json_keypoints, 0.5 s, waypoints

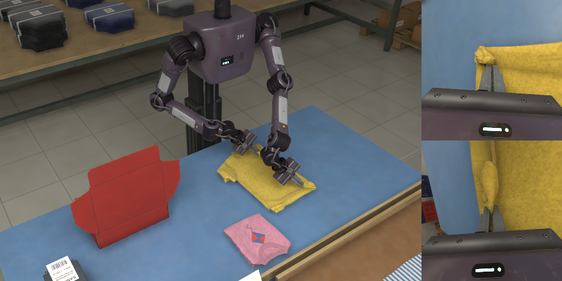R 311 23 30, 26 65 -72, 0 -74 -67, 4. L 581 39 26, 38 57 -73, 0 -79 -61, 2. Base. Camera 1588 -1091 1350, -67 45 -60, 56 83 -1
{"right": {"points": [279.7, -55.1, 115.9, 311.1, 31.6, 38.1, 311.1, 13.6, 21.9]}, "left": {"points": [536.2, -28.8, 113.6, 581.3, 30.3, 18.8, 581.4, 48.1, 32.5]}, "base": [0.0, 0.0, 0.000]}

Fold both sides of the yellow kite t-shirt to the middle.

{"right": {"points": [279.6, -54.8, 116.4, 311.0, 37.5, 43.7, 311.1, 8.4, 17.4]}, "left": {"points": [536.3, -28.5, 113.9, 581.5, 24.7, 14.5, 581.6, 54.3, 37.4]}}
